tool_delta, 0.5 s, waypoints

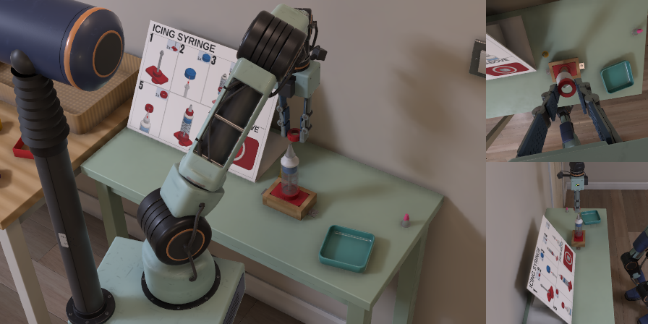R 77 1179 1414, 1 100 0, 87 -1 -49, 33. Base. Camera 2191, -2 67 74, 100 3 0

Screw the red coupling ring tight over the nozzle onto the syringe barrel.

R493492502501500489467 B500500500
